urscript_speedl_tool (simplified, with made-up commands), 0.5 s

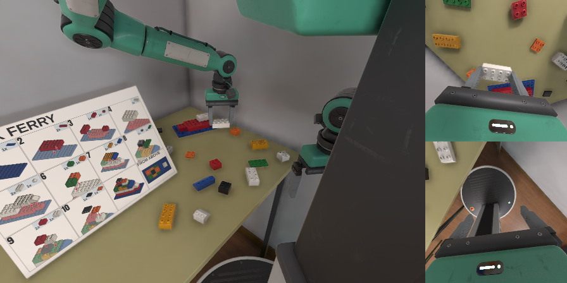R 250 383 361, 0 100 0, 99 0 12, 110. L 32 389 707, -1 100 0, -100 -1 -9, 62. Base. Camera 491, 0 56 83, 100 -1 0

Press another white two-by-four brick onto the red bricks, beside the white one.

right: speedl(in_tool([0.000, -0.001, 0.000, 0.00, 0.00, 0.00]), a=5)
right: rq_move(0)
left: speedl(in_tool([-0.210, 0.063, 0.010, -0.01, 0.00, -0.57]), a=5)
left: rq_move(145)
set_base([0.000, 0.000, 0.000])
